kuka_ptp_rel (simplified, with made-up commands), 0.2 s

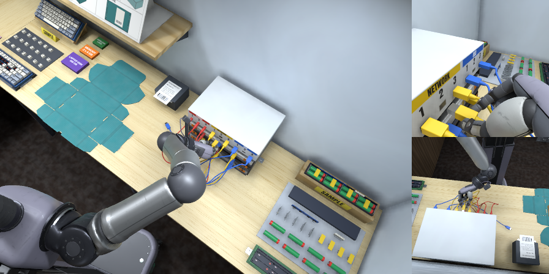R joints 125 43 23 111 51 80 14, 523 -339 189, 66 -21 -72, -26 -97 4, 4, tips 14 27 104, 13 50 105, 6 38 52, -8 36 47. Torso joints 834. Base. Camera 81 -424 1130, 44 12 -89, 36 -93 5

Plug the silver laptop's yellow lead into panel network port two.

PTP_REL {A1 -0.39, A2 -0.31, A3 0.19, A4 -1.20, A5 0.25, A6 -0.60, A7 -0.58}
GRIP(0.0)
